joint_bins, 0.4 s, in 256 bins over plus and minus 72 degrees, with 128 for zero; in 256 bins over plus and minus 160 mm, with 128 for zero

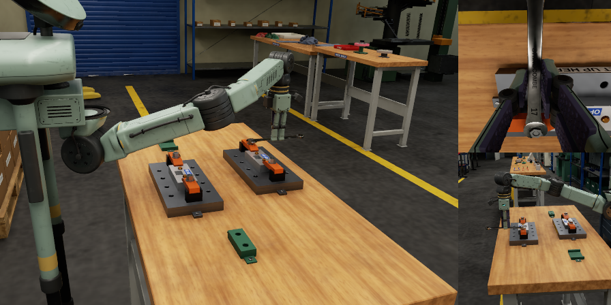R joints 23 109 -85 62 -75 102 42, 840 102 93, 1 0 -100, -2 -100 0, 16. Torso joints 594. Base. Camera 232 -1141 540, 31 88 -35, 95 -32 3

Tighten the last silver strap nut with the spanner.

125 128 127 122 127 128 124 0 128 128 128 128
